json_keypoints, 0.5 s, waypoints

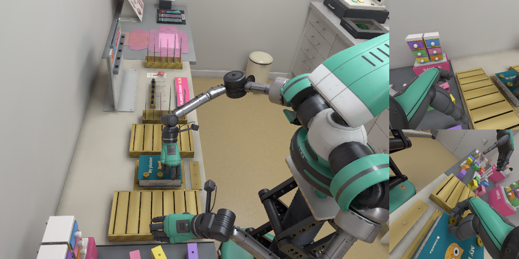R 504 -189 37, -1 0 -100, 2 100 0, 16, tips 15 33 124, 23 64 125, 6 64 125, -10 40 64, -21 39 58. L 547 114 171, 1 -56 -83, -100 0 -1, 96, tips 15 12 123, 21 -106 124, 4 -106 125, -13 -107 122, -28 -104 102. Base. Camera 640 632 1001, -18 -73 -65, -98 16 9
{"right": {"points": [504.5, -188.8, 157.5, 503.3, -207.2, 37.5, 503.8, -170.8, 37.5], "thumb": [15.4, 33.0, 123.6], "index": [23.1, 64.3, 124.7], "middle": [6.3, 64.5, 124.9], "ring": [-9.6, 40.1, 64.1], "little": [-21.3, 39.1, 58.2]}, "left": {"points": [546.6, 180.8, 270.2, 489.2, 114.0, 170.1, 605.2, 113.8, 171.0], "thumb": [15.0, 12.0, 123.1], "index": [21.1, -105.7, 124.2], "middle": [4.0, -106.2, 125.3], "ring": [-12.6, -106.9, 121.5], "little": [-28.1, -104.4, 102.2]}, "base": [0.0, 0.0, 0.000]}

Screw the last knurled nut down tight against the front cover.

{"right": {"points": [503.9, -187.6, 156.5, 495.9, -196.6, 36.6, 508.9, -179.6, 36.4], "thumb": [16.0, 47.9, 118.6], "index": [22.2, 58.8, 123.5], "middle": [5.5, 55.4, 121.9], "ring": [-9.5, 40.1, 58.5], "little": [-20.8, 39.9, 53.7]}, "left": {"points": [546.6, 181.1, 270.1, 489.2, 114.3, 170.1, 605.2, 114.1, 171.0]}}
